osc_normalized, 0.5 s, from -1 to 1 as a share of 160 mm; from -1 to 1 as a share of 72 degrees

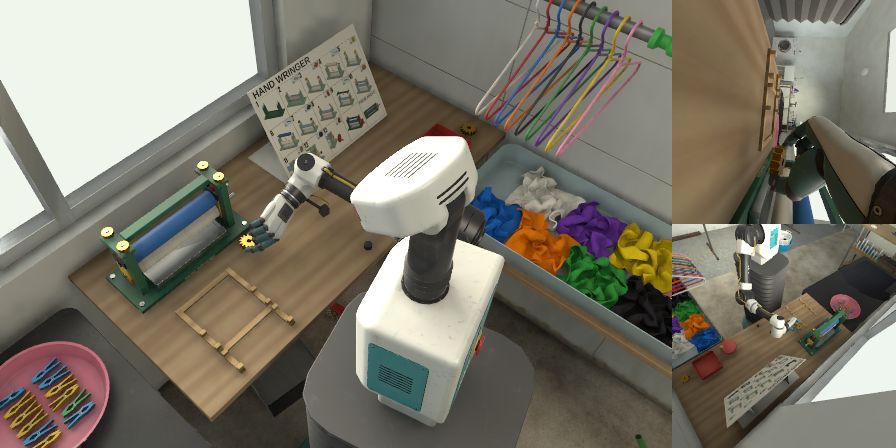R 503 -231 59, 67 50 -55, -48 86 19, 25, tips 15 18 124, 16 71 125, 6 45 63, -10 43 56, -22 42 51. Base. Camera -99 468 1255, 29 -55 -78, -89 -46 0

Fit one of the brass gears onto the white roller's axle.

[0.153, -0.307, 0.070, 0.273, 0.197, -0.245, 0.80, -0.003, -0.014, 0.007, -0.004, 0.017, 0.006, 0.000, 0.000, 0.000, 0.000, 0.000, 0.000, 0.000, 0.000, 0.000, 0.000, 0.000, 0.000]
